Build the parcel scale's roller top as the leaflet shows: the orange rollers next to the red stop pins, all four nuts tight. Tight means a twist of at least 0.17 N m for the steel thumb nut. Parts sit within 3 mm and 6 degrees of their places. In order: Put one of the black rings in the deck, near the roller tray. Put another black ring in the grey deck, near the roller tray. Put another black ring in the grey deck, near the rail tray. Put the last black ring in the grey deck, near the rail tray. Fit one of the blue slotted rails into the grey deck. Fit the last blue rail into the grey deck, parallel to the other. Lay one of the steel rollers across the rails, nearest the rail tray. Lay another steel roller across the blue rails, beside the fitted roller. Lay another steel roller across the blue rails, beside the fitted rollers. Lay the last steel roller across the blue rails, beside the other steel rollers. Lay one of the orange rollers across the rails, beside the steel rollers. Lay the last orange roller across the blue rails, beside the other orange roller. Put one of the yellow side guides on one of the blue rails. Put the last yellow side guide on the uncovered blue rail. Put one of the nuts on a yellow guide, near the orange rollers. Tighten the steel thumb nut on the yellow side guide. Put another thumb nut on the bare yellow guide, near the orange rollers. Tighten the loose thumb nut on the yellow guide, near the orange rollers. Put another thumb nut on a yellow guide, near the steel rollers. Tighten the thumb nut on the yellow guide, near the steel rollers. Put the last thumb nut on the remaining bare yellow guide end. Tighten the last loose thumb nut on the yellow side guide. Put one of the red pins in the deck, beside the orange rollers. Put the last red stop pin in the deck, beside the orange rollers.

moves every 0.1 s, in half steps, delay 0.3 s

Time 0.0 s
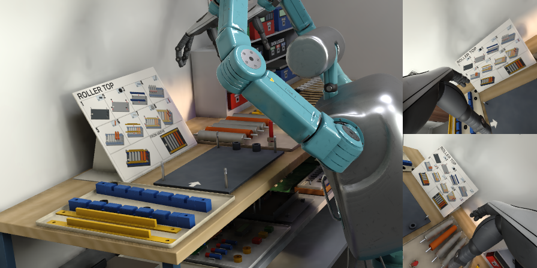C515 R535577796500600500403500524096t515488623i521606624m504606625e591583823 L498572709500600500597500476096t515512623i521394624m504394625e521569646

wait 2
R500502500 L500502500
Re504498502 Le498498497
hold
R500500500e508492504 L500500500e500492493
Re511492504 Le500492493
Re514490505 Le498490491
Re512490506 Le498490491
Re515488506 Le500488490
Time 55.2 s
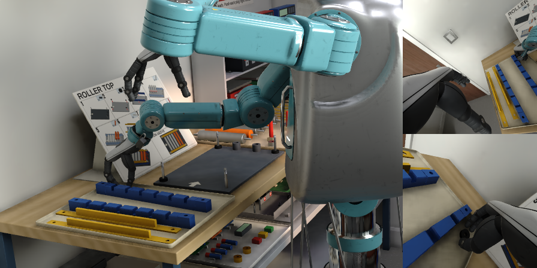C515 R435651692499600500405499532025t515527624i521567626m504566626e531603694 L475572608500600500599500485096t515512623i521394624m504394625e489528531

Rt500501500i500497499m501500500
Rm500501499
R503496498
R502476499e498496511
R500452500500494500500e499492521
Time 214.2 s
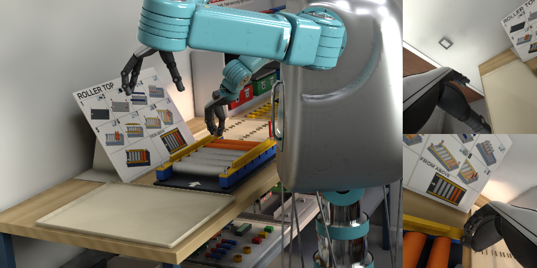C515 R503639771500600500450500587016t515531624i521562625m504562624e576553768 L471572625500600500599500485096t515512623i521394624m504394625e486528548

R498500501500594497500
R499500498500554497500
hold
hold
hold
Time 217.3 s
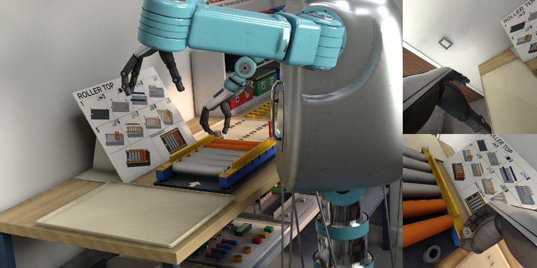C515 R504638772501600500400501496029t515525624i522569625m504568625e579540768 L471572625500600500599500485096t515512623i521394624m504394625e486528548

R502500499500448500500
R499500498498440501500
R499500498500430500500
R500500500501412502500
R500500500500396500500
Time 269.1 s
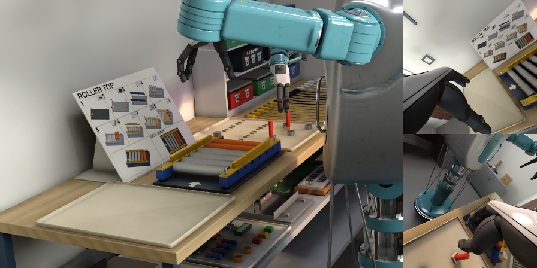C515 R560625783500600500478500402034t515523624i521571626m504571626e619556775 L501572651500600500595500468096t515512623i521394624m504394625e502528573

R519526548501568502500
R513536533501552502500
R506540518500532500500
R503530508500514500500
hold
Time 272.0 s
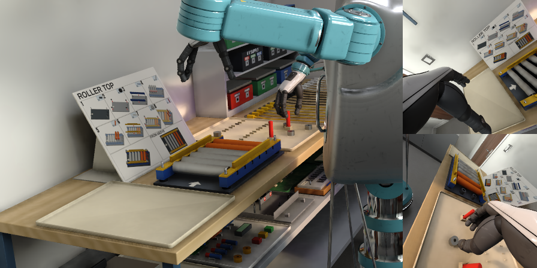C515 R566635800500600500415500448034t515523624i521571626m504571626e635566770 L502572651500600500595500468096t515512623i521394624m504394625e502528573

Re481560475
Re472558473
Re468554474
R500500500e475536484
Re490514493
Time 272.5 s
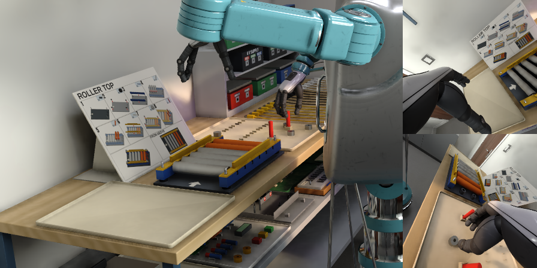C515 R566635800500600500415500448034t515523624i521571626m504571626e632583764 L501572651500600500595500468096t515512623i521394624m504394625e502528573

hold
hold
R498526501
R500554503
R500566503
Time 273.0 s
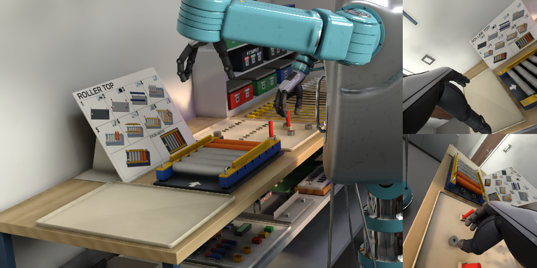C515 R566635800500600500415500448034t515523624i521571626m504571626e627590760 L501572651500600500595500468096t515512623i521394624m504394625e502528573

R498560501
R499548498
R500534500
R501518502
R500506500
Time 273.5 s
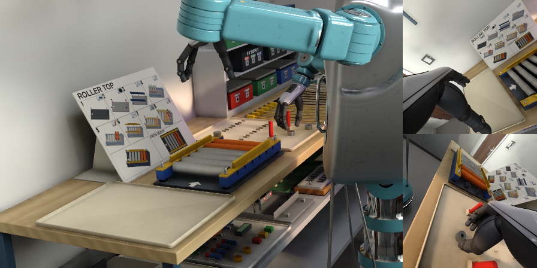C515 R566647801500600499415500448034t515523624i521571626m504571626e624593759 L501572651500600500595500468096t515512623i521394624m504394625e502528573

hold
hold
Rt500505500i500494500m500494500
hold
Rt500505500i500494500m500494500
Rt500504500i500493499m500494499
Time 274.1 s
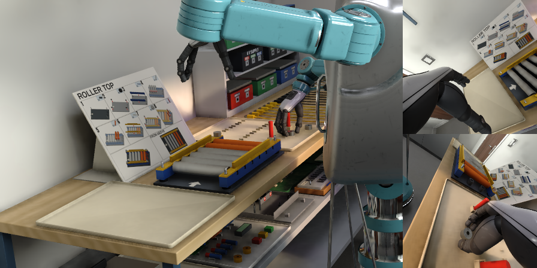C515 R566651801500600500415500448033t515523624i521571626m504571626e623594758 L501572651500600500595500468096t515512623i521394624m504394625e502528573

Rt500504500i500493499m500494499
Rt500499500i500494500m500499500
Rt500502500i500499500m501500500
Rt501508498i499497498m501498499
Rt501514496i499494497m500496498
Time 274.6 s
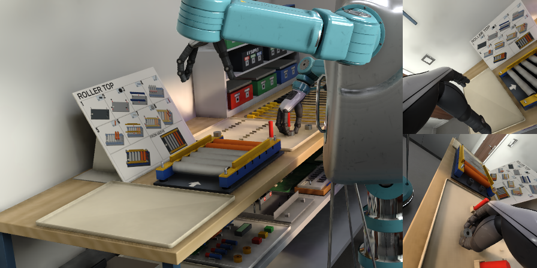C515 R566651801500600500415500448019t515528625i522563625m504562625e623594758 L501572651500600500595500468096t515512623i521394624m504394625e502528573

Ri499493498
R500490500t501513496i500492498m500495498
R500472500t501512497
R498450501500492500500
R500436500500478500500
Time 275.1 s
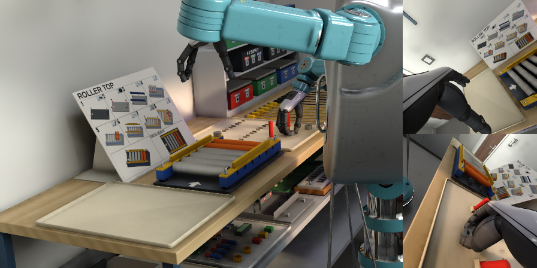C515 R566651801500600500415500448017t515530624i521563625m504562625e623594758 L501572651500600500595500468096t515512623i521394624m504394625e502528573

R498428497500460500500
R496428491500442500500
R491434479500430500500e463452533
R488442464500426500500e471448532
R484456452499426498500e478452527
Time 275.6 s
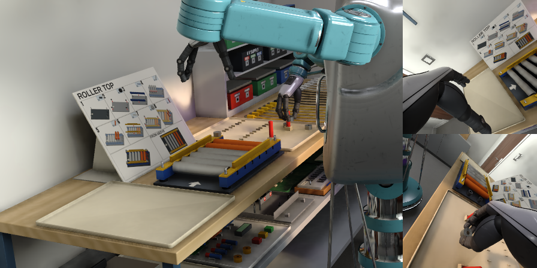C515 R566635800500600500432500427017t515530624i522562625m504562625e621587764 L501572651500600500595500468096t515512623i521394624m504394625e502528573

R481472442499426498500e477464520
R478486434500426500500e475474514
R475494431498426501500e472478509
R477498430497426500500e466484505
R475500431497428500500e462486503
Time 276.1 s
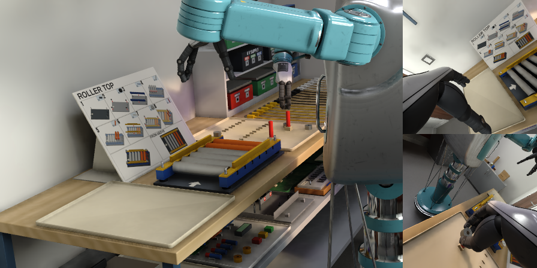C515 R561625787500600501493501400017t515530624i522562625m504562625e615576770 L501572651500600500595500468096t515512623i521394624m504394625e502528573

R475500431500428500500e460488503
R476500433500426500500e457488500
R478502431500426500500e453490498
R476502433499428498500e449488496
R475502431497428500500e445486494
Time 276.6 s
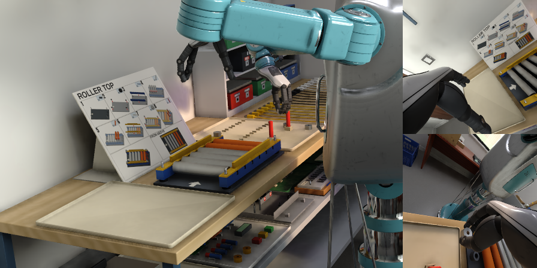C515 R555624771500600501551501414017t515530624i522562625m504562625e607573771 L501572651500600500595500468096t515512623i521394624m504394625e502528573

R476504433498428501500e444484492
R481512442500440500500e452488489
R486522458500462500500e463494491
R492520476500482500500e478496494
hold
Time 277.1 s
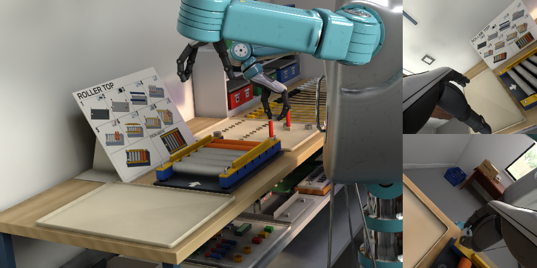C515 R549625753500600500593500464017t515530624i522562625m504562625e594569770 L501572651500600500595500468096t515512623i521394624m504394625e502528573

R499502498
hold
hold
R500512497e497496500
R500526497e494494499
R499530498e492496499
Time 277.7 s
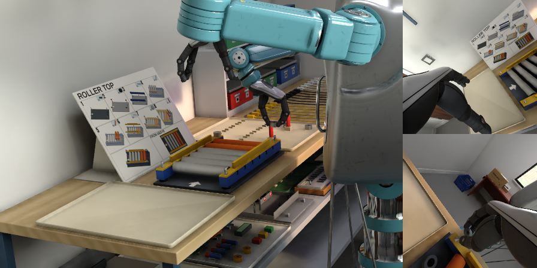C515 R548628748500600500597500476017t515530624i522562625m504562625e588568768 L501572651500600500595500468096t515512623i521394624m504394625e502528573

R500526500e493498498
R500518500e494498499
R500510500t500512497e494496499
R500508500
R500508500
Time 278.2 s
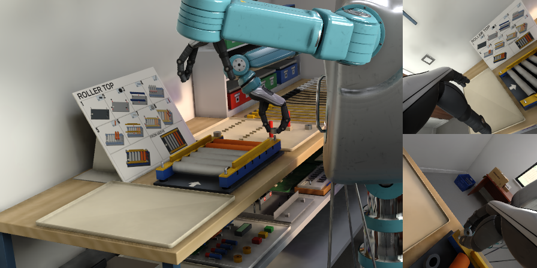C515 R548634748500600500597500476017t515530624i522562625m504562625e587568768 L501572651500600500595500468096t515512623i521394624m504394625e502528573

hold
hold
hold
R500504500t500516495i499489497m501494498
R500510500t500518494i499489496
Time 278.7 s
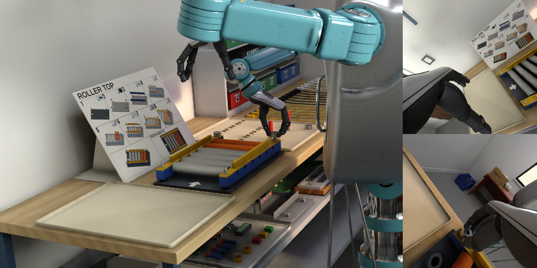C515 R548636748500600500597500476017t515530624i522562625m504562625e586568768 L501572651500600500595500468096t515512623i521394624m504394625e502528573

R500514500i499488496m500492497
R500514500m500492497
hold
hold
hold
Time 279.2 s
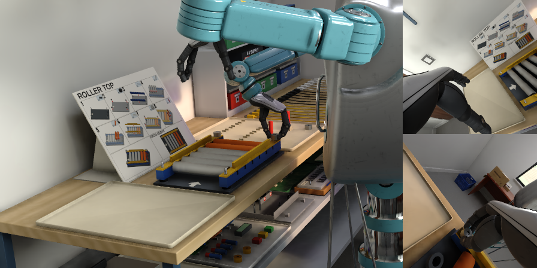C515 R548639748500600500597500476017t514530624i522561625m504562625e586568768 L501572651500600500595500468096t515512623i521394624m504394625e502528573

R500502500500508500500t502517495i499490497m501494498
R502502499500544500500
R502502499500584500500
R502502499498604501500
R502502499498610501500e564488522
R502502499500610500500
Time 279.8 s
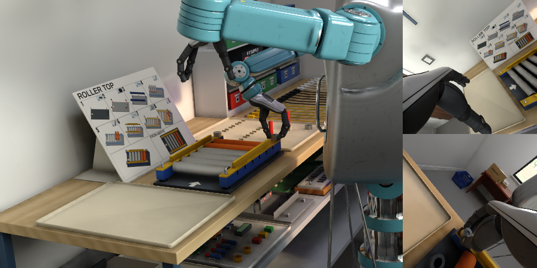C515 R548639748500600501593500464017t515530624i522561625m504562625e587569768 L501572651500600500595500468096t515512623i521394624m504394625e502528573

R502502499500610500500t502516496i499491497m500494498
R502502499498612501500
R502502499498612501500
R502502499500610500500t502515495i499492497
R502502499500608500500t502514496m500495498
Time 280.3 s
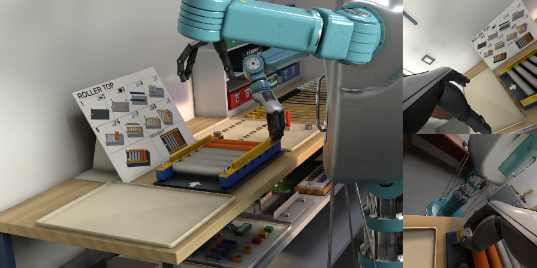C515 R548639748500600501514501401017t515529624i522561625m504561625e609565774 L501572651500600500595500468096t515512623i521394624m504394625e502528573

R502502499498592501500t502513496i499493498
R502502499498576501500t502514496i499492498
R502502499498568501500t502515496i500491497
R502502499498562501500m501494498
R502502499500556500500
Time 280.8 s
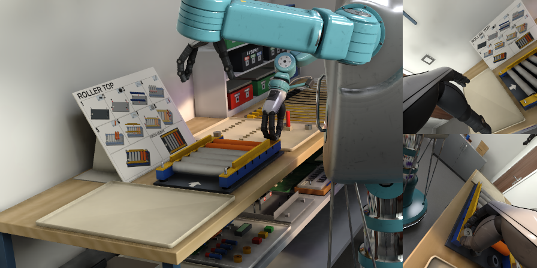C515 R548639747500600501431501428017t515530624i521562625m504562625e625556775 L501572651500600500595500468096t515512623i521394624m504394625e502528573

R502502499499552498500
R503502498499552498500
R503502498500554500500
R503502498500562500500
R500502497498568501500
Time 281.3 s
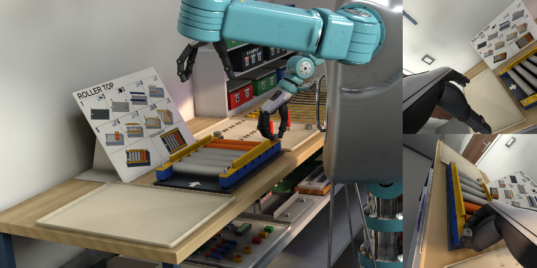C515 R548639747501600500404501472017t515530624i522561625m504562625e629554774 L501572651500600500595500468096t515512623i521394624m504394625e502528573

R500502497498576501500
R499502498500590500500e463542501
R499502498500604500500
R499502498500610500500
R499502498500610500500t503513496
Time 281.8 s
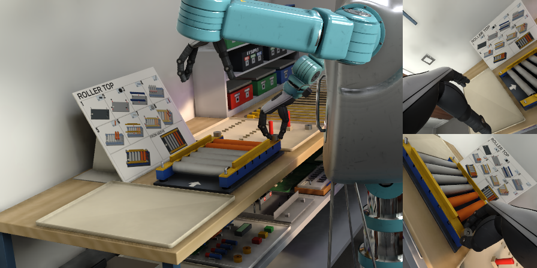C515 R548639747500600500405500531017t514530624i522562625m504562626e625559774 L501572651500600500595500468096t515512623i521394624m504394625e502528573

R500502500502610499500e413574475
R500502500502606499500
R499500498502596499500
R499502498499588498500t502515495m500493497e428514482
R499502498500566500500t502516495e435480497
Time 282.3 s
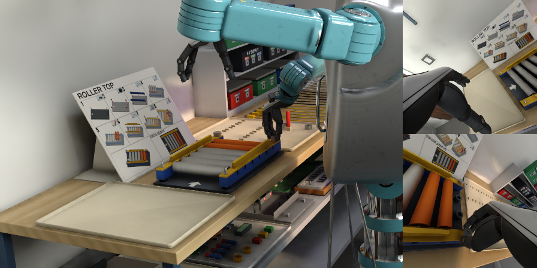C515 R547639747500600500464500593017t515530624i522562625m504562626e610574771 L502572651500600500595500468096t515512623i521394624m504394625e502528573

R499500498502532499500i498489497
Rt502517495m500492497
R500500500500502500500i499488496
hold
Rt502516495i499489496m501493497
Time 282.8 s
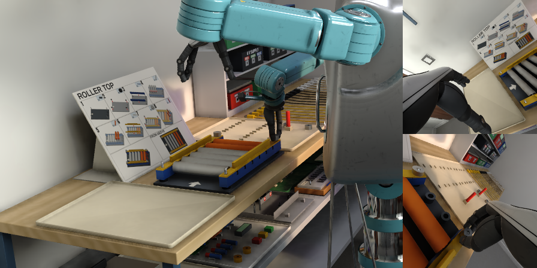C515 R547639748500600500527500596017t516530624i522562625m504562625e595577767 L501572651500600500595500468096t515512623i521394624m504394625e502528573

Rt501512497i499492498m501495498
R502498499500496500500t500504499i500497499m500498499
R503498500500490500500t500499500i500501500m499500500
R503498500500474500500t500499500i500501500m500501500
R503498500500452500500t500499500i500501500m500502500
R501498502500424500500t500498500i500502500m500503500
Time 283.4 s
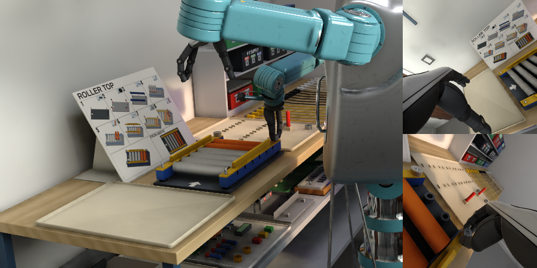C515 R547639748500600501527500596017t516530624i521562626m504562625e595577767 L501572651500600500595500468096t515512623i521394624m504394625e502528573

R501500502500402500500t499496500i500505500m500506500e565448529
R500500500500392500500t499496500
R502500499497390500500
R502498499497390500500t499500500
R500498500498390501500
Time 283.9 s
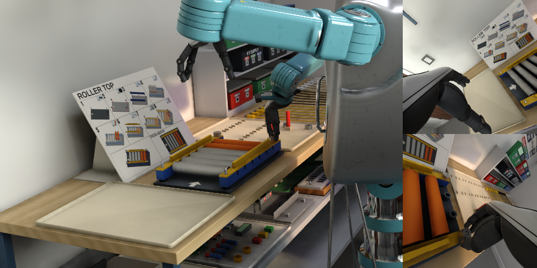C515 R547638748500600501474499597025t516526624i522566626m503566625e604571772 L501572651500600500595500468096t515512623i521394624m504394625e502528573

R500500500498398501500m501500500
R501500502498406501500
R501500502498418501500
R500498503498434501500
R497498502498446501500
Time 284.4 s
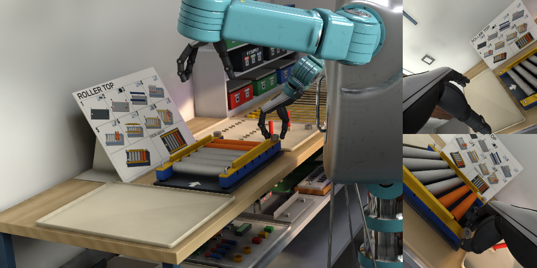C515 R548639747501600500406501533030t515524624i522569626m504569625e625556775 L502572651500600500595500468096t515512623i521394624m504394625e502528573

R498500501498450501500
R498500501500448500500
R500500500500448500500
R500498500500448500500
R500500500500446500500
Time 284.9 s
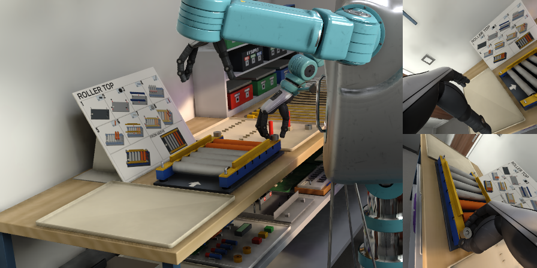C515 R548639748501600500405501469030t515525624i522569626m504569625e628553774 L501572651500600500595500468096t515512623i521394624m504394625e502528573

R500500500498442501500
R499500498498424501500
R499500498500402500500e432520504
R499500498500390500500
R500498500500388500500
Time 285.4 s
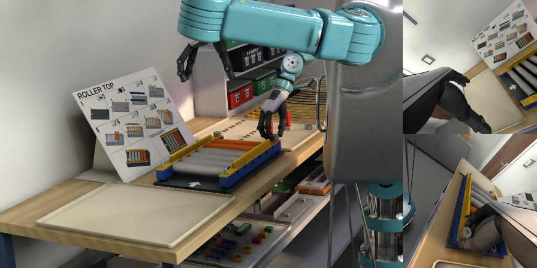C515 R548638748501600500427501432030t515525624i522569626m504569625e624555775 L501572651500600500595500468096t515512623i521394624m504394625e502528573

R502500499500388500500
R500500500502390499500
R500502500502390499500e413512481
R501502502502396499500
R500500503502432499500
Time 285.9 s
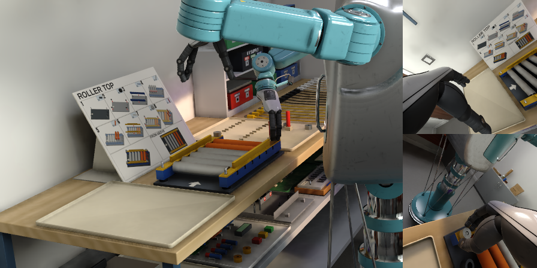C515 R548638747499600499522499403030t515525624i522569626m504569625e600562773 L501572651500600500595500468096t515512623i521394624m504394625e502528573

hold
hold
R501500502503500500500
R500500500
hold
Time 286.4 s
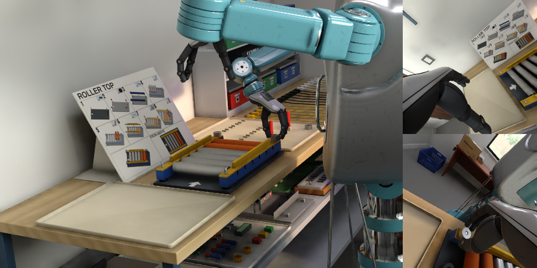C515 R548638747500600499573499432030t515525624i522569626m504569625e590563771 L501572651500600500595500468096t515512623i521394624m504394625e502528573

Rt500505500i500494500m500495500
R500500500500504500500
R500500500500508500500t500505500i500494500m500495500
R500500500500510500500t500501500i500498500m500499500
R500502500500522500500t501510497i499493497m500498498
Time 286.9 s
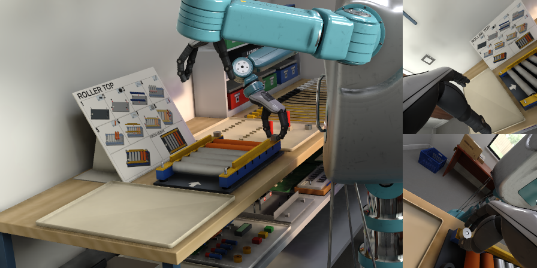C515 R548638748500600500573500431022t515528624i522565626m504565625e590563771 L501572651500600500595500468096t515512623i521394624m504394625e502528573

R500502500500538500500t502518495i499488496m500496498
R500500500500562500500t502518494m500496498
R500500497500586500500t503518494i499488496m500496499
R500500497500604500500e576480517
R500500497500608500500t503518494i499487496m500495499
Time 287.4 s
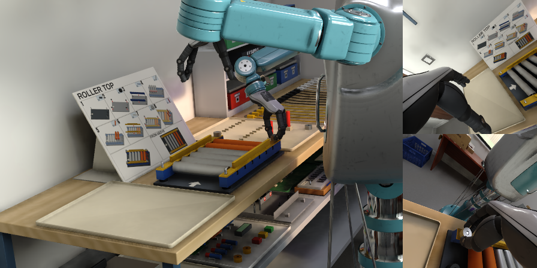C515 R548638748500600500556500417017t514530624i521563625m504562624e593563772 L501572651500600500595500468096t515512623i521394624m504394625e502528573

R500500500498608501500t503521493i499486495m500495498
R500500500498608501500t503523492i499485495
R500500500500600500500t503522492
R498500501501584502500t503521493i499486495
R498500501501572502500t503520493
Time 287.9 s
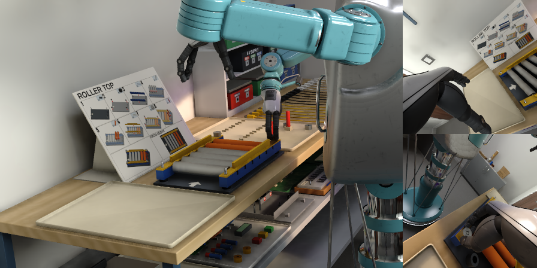C515 R548639748501600500457501410016t514530624i522562625m504562624e617557775 L501572651500600500595500468096t515512623i521394624m504394625e502528573

R498500501500564500500t503519494i499487495
R498500501498558501500t503518494m500496498
R500500500498554501500
R500500500500552500500i498488496
R500500500500552500500i498487496
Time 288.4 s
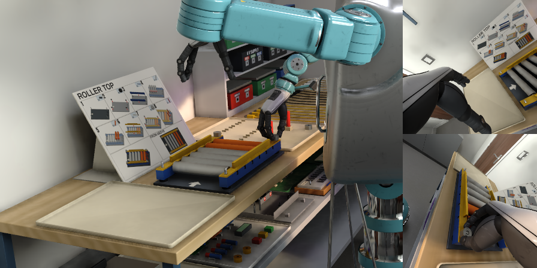C515 R548639747501600501413501450016t514531624i522562625m504562624e626553775 L501572651500600500595500468096t515512623i521394624m504394625e502528573

R500500500500556500500t504519493i498487495m501495498
R498500501500562500500i499486495
R498500501500568500500
R498498501501580502500t503520493i499485495
R498498501501594502500t503521493i499484494m500494498e450534503
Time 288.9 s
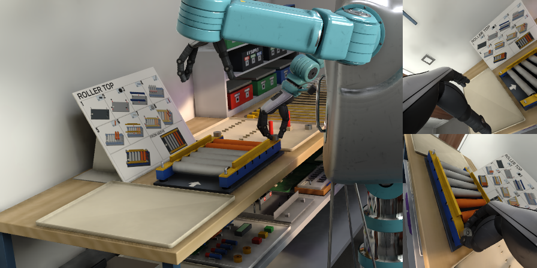C515 R548639747501600500400501496017t515531624i521563625m504562624e629553774 L501572651500600500595500468096t515512623i521394624m504394625e502528573

R498500501500606500500
R500498503500610500500
R500498503500610500500i498485495
R500500503502610499500
R501500502500610497500e412548474
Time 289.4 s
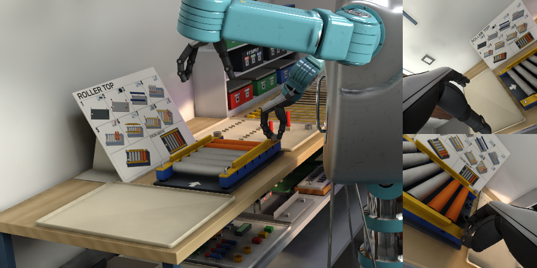C515 R547639747500600499436500577016t515531624i522562625m504562624e615563774 L501572651500600500595500468096t515512623i521394624m504394625e502528573

R501498502500610497500t502520493i499487495m500496498
R501498502502582499500t502519493
R503498500502540499500t502519494m500497499
hold
Rt502520493
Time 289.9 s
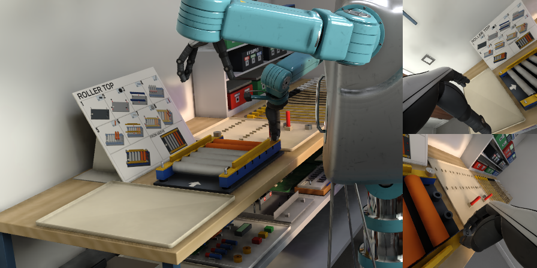C515 R547639748500600500518501598017t515530624i521562625m504561624e597574769 L501572651500600500595500468096t515512623i521394624m504394625e502528573

hold
Rt501514496i500491497
R503500500500494500500t500504499i500497499m500499499
R503500500500488500500t500499500i500501500m500501500
R503500500500470500500t500499500m500502500
R500500500499448498500t500499500i500502500m500503500
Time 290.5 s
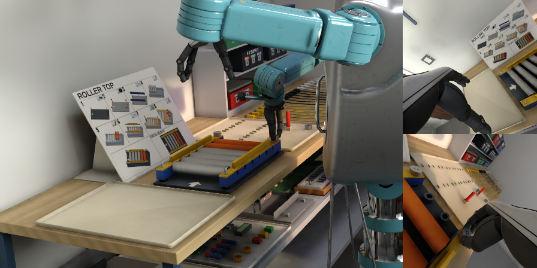C515 R547639748500600500527500596017t515530624i521563625m504562624e595576768 L501572651500600500595500468096t515512623i521394624m504394625e502528573

R500500500499420498500t499498500i500502500m500503500
R500500500500400500500t499497500i500503500m500503500e566450528
R502500499500390500500
R502500499498388501500m500502500
R500500497498386501500i500501500m500502501
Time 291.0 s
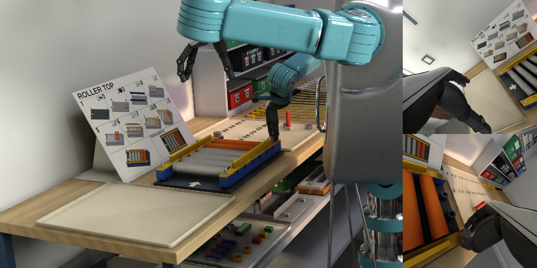C515 R547639748501600500483500598024t516527624i521566625m504565624e601573770 L501572651500600500595500468096t515512623i521394624m504394625e502528573

R500498497498388501500i500501500
R502498499498396501500
R502500499498404501500m500501500
R500500500498418501500
R500498500498436501500
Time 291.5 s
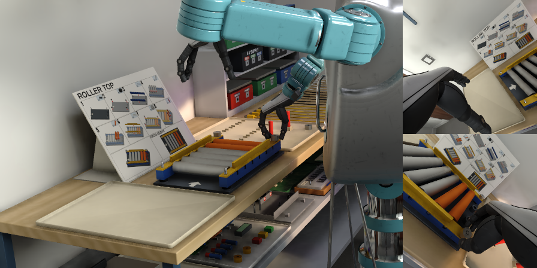C515 R548639748501600500405501532028t515525624i521568625m504568625e625556775 L501572651500600500595500468096t515512623i521394624m504394625e502528573

R498496501498446501500
R498498501498448501500
R498500501500450503500
R500500500501450502500
R500500500500448500500
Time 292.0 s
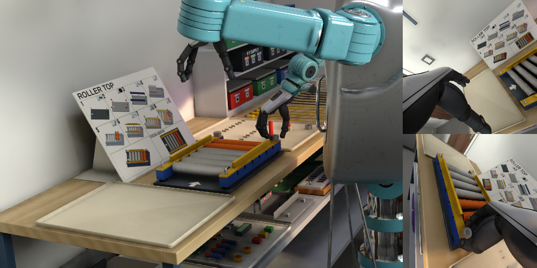C515 R548639748501600500403501477029t515525624i521568625m504569625e629553774 L501572651500600500595500468096t515512623i521394624m504394625e502528573

R499500498500446500500
R499500498500442500500
R500500497499424498500
R502500499499402498500e432518504
R499498498498390501500
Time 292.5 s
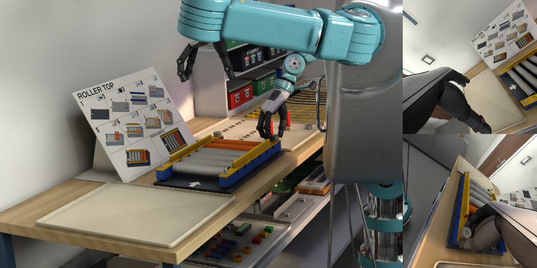C515 R548639748500600501427501432029t515525624i521568625m504569625e624554775 L501572651500600500595500468096t515512623i521394624m504394625e502528573

R497498500498388501500
R500500500500390500500
R501500502502390499500
R501500502502388499500e413510481
R500502500502396499500
